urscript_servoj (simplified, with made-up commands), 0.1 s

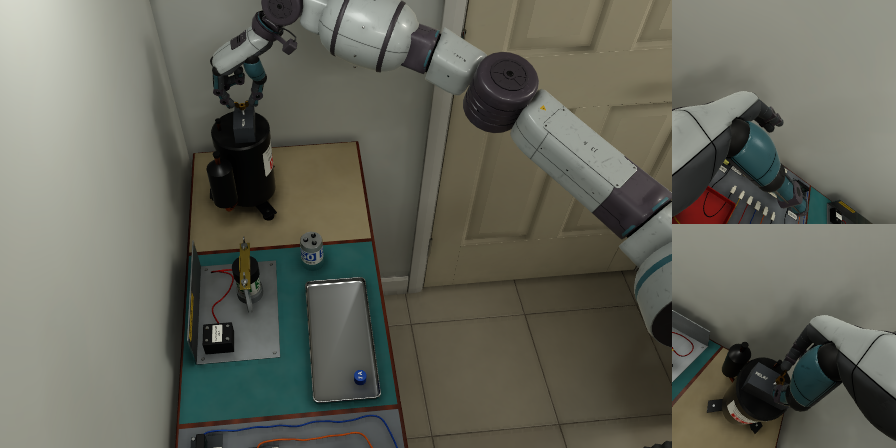R joints -31 131 69 31 116 -67 -26, 919 -704 308, 0 -1 -100, 100 7 0, 15, tips 22 34 153, 23 82 154, 9 56 78. L joints 86 51 -6 124 61 -90 104, 717 280 424, 47 -77 -44, -79 -59 17, 119, tips 21 13 152, 30 -130 154, 6 -130 154. Torso joints 295. Base. Camera 717 427 1259, 0 -63 -77, -100 1 -1
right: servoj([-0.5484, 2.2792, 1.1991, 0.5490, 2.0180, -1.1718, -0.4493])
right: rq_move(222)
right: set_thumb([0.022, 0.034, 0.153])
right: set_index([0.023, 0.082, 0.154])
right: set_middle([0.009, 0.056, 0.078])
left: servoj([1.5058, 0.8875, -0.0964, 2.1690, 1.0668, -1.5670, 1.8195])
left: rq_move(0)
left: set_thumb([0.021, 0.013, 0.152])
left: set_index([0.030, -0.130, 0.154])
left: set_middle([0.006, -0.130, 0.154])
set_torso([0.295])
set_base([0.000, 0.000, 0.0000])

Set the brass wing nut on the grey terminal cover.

right: servoj([-0.5531, 2.2698, 1.1983, 0.5663, 2.0178, -1.1600, -0.4431])
right: rq_move(254)
right: set_thumb([0.022, 0.042, 0.151])
right: set_index([0.024, 0.074, 0.153])
